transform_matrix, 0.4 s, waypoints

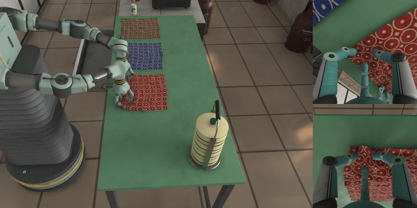R 642 -78 814, 0 0 -100, 49 87 0, 41, tips 0 -29 144, 26 15 144, -24 14 144. L 641 106 813, -1 0 -100, 100 0 -1, 41, tips 0 26 145, 27 -16 145, -24 -14 144. Base. Camera 771 -1046 1847, 4 67 -74, 100 -5 1
right matrix: -0.869 0.495 0.003 0.642 0.495 0.869 0.003 -0.078 -0.001 0.004 -1.000 0.814; gripper: 0.041; thumb: 0.000 -0.029 0.144; index: 0.026 0.015 0.144; middle: -0.024 0.014 0.144
left matrix: 0.002 1.000 -0.006 0.641 1.000 -0.002 0.004 0.106 0.004 -0.006 -1.000 0.813; gripper: 0.041; thumb: 0.000 0.026 0.145; index: 0.027 -0.016 0.145; middle: -0.024 -0.014 0.144
base: 0.000 0.000 0.000

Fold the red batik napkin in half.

right matrix: -0.869 0.495 0.003 0.642 0.495 0.869 0.002 -0.078 -0.002 0.003 -1.000 0.814; gripper: 0.040; thumb: 0.000 -0.027 0.146; index: 0.025 0.014 0.146; middle: -0.024 0.014 0.145
left matrix: 0.003 1.000 -0.004 0.641 1.000 -0.003 0.002 0.106 0.002 -0.004 -1.000 0.813; gripper: 0.066; thumb: 0.000 0.041 0.147; index: 0.036 -0.021 0.147; middle: -0.035 -0.020 0.147
